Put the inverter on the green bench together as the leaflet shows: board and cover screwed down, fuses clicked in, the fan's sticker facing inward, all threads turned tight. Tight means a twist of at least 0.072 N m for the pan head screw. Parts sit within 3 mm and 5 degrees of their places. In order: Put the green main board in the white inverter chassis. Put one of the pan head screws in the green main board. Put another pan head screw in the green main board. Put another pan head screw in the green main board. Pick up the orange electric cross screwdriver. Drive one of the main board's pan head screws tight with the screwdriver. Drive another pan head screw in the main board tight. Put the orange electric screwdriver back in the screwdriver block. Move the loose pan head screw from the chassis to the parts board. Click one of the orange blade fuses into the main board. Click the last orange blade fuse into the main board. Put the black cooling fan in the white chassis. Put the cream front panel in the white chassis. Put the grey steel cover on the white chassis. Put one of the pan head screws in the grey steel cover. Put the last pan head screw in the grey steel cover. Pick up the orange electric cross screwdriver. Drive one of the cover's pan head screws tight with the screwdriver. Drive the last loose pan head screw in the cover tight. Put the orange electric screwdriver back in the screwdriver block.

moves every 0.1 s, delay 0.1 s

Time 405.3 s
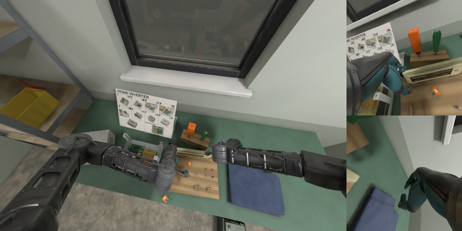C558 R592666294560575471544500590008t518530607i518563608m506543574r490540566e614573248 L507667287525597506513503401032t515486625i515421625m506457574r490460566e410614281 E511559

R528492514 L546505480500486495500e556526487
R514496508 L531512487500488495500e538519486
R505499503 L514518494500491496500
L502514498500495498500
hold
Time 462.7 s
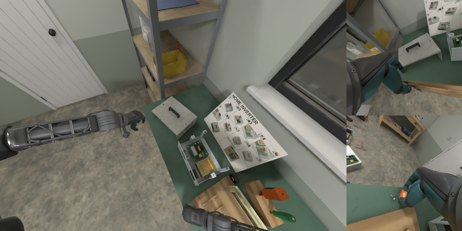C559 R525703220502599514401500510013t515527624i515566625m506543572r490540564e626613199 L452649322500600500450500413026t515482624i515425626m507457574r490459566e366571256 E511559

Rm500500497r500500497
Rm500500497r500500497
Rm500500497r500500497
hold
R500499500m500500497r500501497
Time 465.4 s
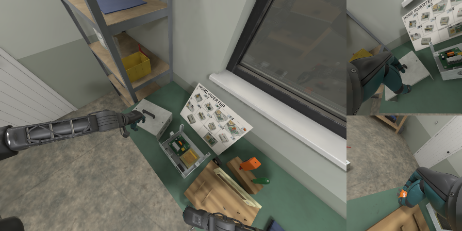C558 R524694219503599514401500516013t515528624i515566625m507545563r490543556e626608196 L456647325500600500446500416026t515482624i515425626m507457574r490459566e365570260 E511559

B500500419
B500500418
B500500419
B500500421
B500500425
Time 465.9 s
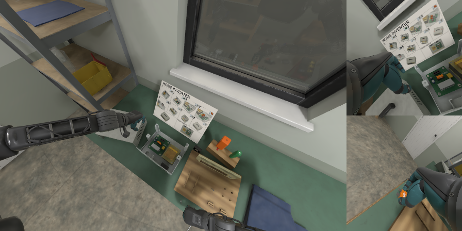C558 R522692221503599514401500517013t515528624i515566625m507545563r490543556e624606197 L456645328500600500444500417026t515482624i515425626m507457574r490459566e364567265 E511559

B500500430
B500500436
B500500443
B500500451
B500500459
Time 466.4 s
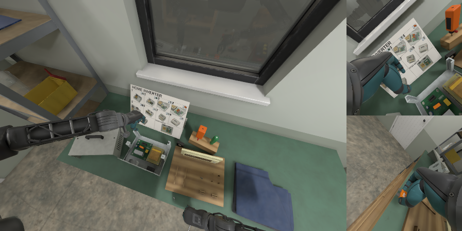C559 R528692219502599514401500514013t515528624i515566625m507545563r490543556e631606196 L460645324500600500447500415026t515482624i515425626m507457574r490459566e370568259 E511559

B500500469
B500500480
B500500490
hold
hold
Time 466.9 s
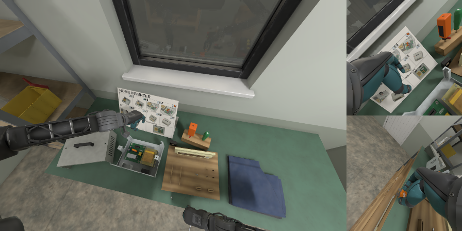C559 R525694218502599514401500512013t515528624i515566625m507545563r490543556e628607195 L455646322500600500448500414026t515482624i515425626m507457574r490459566e367569258 E511559

R500500505500504500500
R500500510500509500500
R500500515500514500500
R501499518500517500500
R501499520500519500500
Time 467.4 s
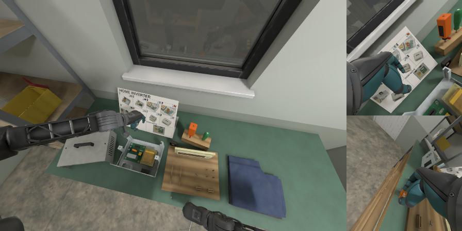C559 R525694223504599513404500527013t515528624i515566625m507545563r490543556e628609193 L455646322500600500448500414026t515482624i515425626m507457574r490459566e367569258 E511559

R501499521501519500500
R500500521501519500500
R500500521500518500500
R500500520500518500500
R501499521501519500500
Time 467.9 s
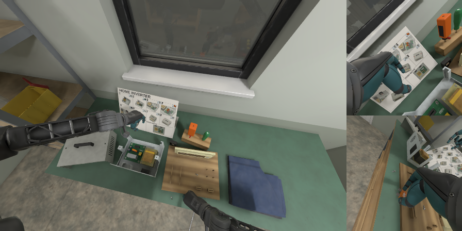C559 R526693234508599511419500558013t515528624i515566625m507545563r490543556e624614189 L455646322500600500448500414026t515482624i515425626m507457574r490459566e367569258 E511559

R501500520500519499500
R500500520500519499500
R500499521501518500500e488514503
R501499520501518500500
R501499521500519500500
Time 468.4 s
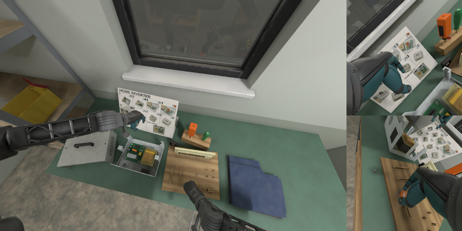C559 R526693245511599508443500582013t515528624i515566625m507545563r490543556e618622188 L455646322500600500448500414026t515482624i515425626m507457574r490459566e367569258 E511559

R500500520500519500500
R500500520500518500500
R501500520500518499500
R501499521500519499500
R500499521500519500500
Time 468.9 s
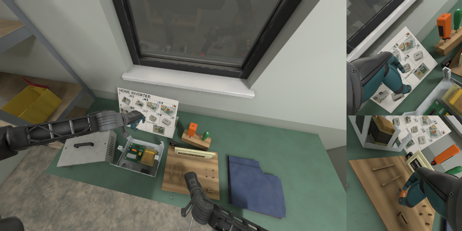C559 R527693255514599503475500597013t515528624i515566625m507545563r490543556e609630190 L455646322500600500448500414026t515482624i515425626m507457574r490459566e367569258 E511559

R500499521500518500500e480514508
R501500520500518499500e479513510
R501500521501519499500e478513509
R501500521501519500500
R501499521500518500500
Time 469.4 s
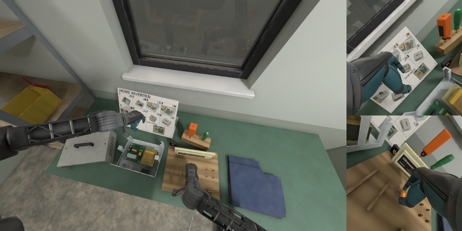C559 R527693266514599499510500600013t515528624i515566625m507545563r490543556e598638194 L455646322500600500448500414026t515482624i515425626m507457574r490459566e367569258 E511559

R501499520500518500500
R500499517500515500500
R500500512500511499500
R501500507500506499500
hold
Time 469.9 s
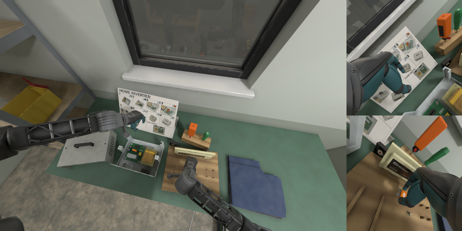C559 R527693275513599495536500593013t515528624i515566625m507545563r490543556e586643198 L455646322500600500448500414026t515482624i515425626m507457574r490459566e367569258 E511559

hold
hold
hold
R500501499
R501503499
R501505498
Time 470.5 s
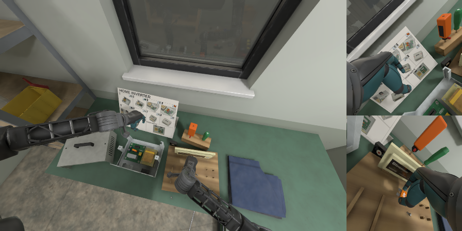C559 R528693275513599495536500593013t515528624i515566625m507545563r490543556e586643198 L455646322500600500448500414026t515482624i515425626m507457574r490459566e367569258 E511559

R501506498
R501506499
R502506499
R502506499
R501505499
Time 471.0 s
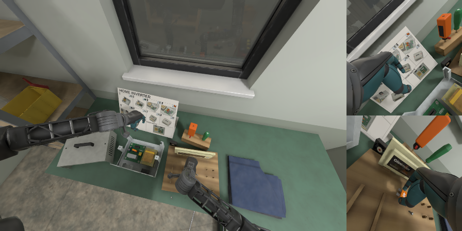C559 R528696274513599495536500593013t515528624i515566625m507545563r490543556e586643197 L455646322500600500448500414026t515482624i515425626m507457574r490459566e367569258 E511559

R500504499
R500504500
R500504500
R500504500
R500500500
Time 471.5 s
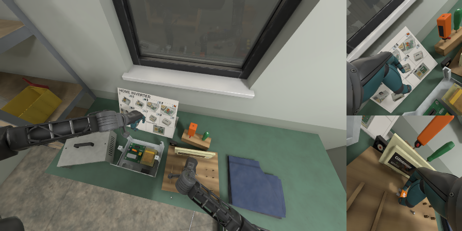C559 R529698274513599495536500593013t515527624i515566625m507545563r490543556e586643197 L455646322500600500448500414026t515482624i515425626m507457574r490459566e367569258 E511559

hold
hold
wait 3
Rt501514496i502486496
Rt501506499i501494499
Rt500499500i500501500
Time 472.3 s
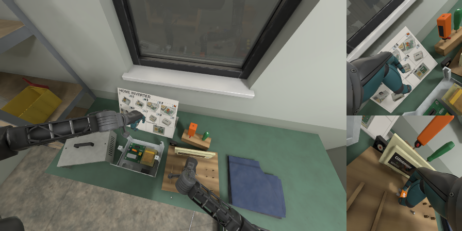C559 R529698274513599495536500593013t515527624i515566625m507545563r490543556e586643197 L455646322500600500448500414026t515482624i515425626m507457574r490459566e367569258 E511559

Rt500497500i500503500
Rt500496500i500505500
Rt500492500i500509500m500499504r500499504
Rt500494500i500510500m500500506r500499505
Ri500508500m500500506r500499505
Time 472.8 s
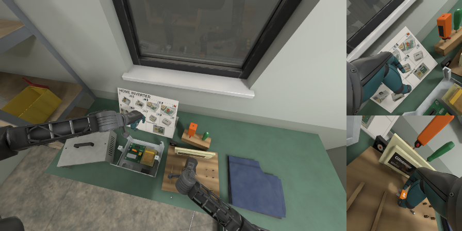C559 R529698274513599495536500593023t515520624i515573625m507544566r490542558e586643197 L455646322500600500448500414026t515482624i515425626m507457574r490459566e367569258 E511559

Ri500505500m500500506r500499505
Ri500499500m500499505r500499505
hold
hold
R500495499i500498500r500500501 Lt500504500i500496500
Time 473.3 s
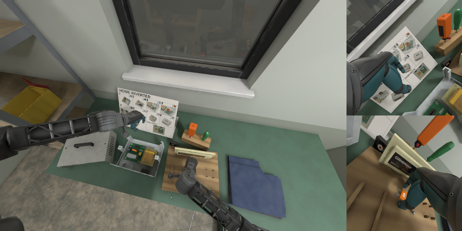C559 R529698274513599495536500593027t515518624i515577625m507543574r490540565e586643197 L455646322500600500448500414026t515482624i515425626m507457574r490459566e367569258 E511559

R500489499 L501501499
R500481500 L509504494500499500500
R501473501 L519507487
R506465502 L530511479500498500500
R513460504 L536515475500497500500
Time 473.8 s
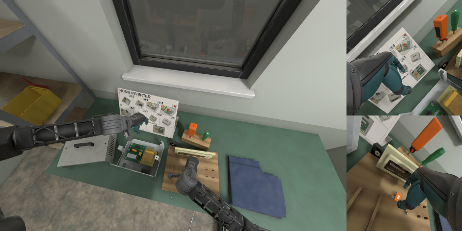C559 R529688274513599495536500593027t515518624i515576625m507543574r490540566e587643197 L460649318500600500449500414032t515486624i515421626m507457574r490459566e369570260 E511559

R523461507e518492506 L540516472500497500500
R530464509e523489506 L541516472500498500500e528512530
R534466510e524487504 L541516472500498500500e532514530
R534466510e522487504 L540516472500497500500e536518528
R533466511 L539516472500497500500e539520526
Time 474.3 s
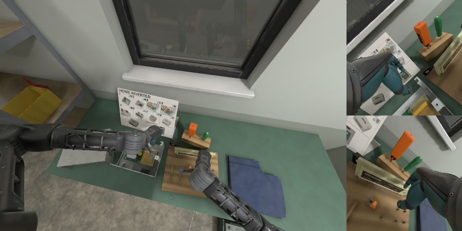C559 R543668278513599495536500593027t515518624i515576625m507543574r490540566e596639199 L481657304500600500454500411032t515486624i515421626m507457574r490459566e382576274 E511559

R534466510 L540516472500497500500e542524523
R534465510 L540516473e545524520
R533467510 L540516472500498500500e547525516
R527472508 L539516473501497500500e549526512
R520479506 L540516472500497500500e550527508
